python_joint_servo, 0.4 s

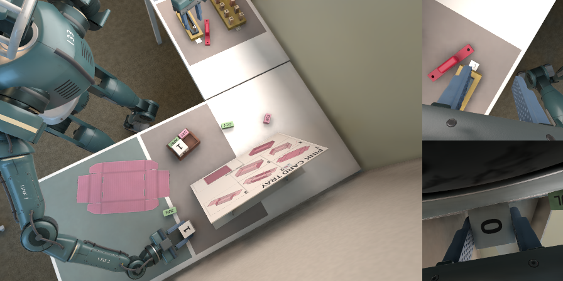R joints 62 56 -91 53 -5 51 -110, 591 -356 22, 55 74 -39, -80 59 0, 45. L joints 93 94 -86 122 94 -82 0, 362 390 174, 21 -12 -97, -47 -88 1, 55. Torso joints 347. Base. Camera 645 -261 1038, -7 25 -97, 95 32 1
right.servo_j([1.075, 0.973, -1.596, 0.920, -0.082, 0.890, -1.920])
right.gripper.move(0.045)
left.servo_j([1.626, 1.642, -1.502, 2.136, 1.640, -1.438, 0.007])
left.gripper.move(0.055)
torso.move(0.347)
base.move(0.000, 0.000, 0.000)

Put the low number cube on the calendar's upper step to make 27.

right.servo_j([1.146, 1.039, -1.609, 1.029, -0.132, 0.856, -1.837])
right.gripper.move(0.038)
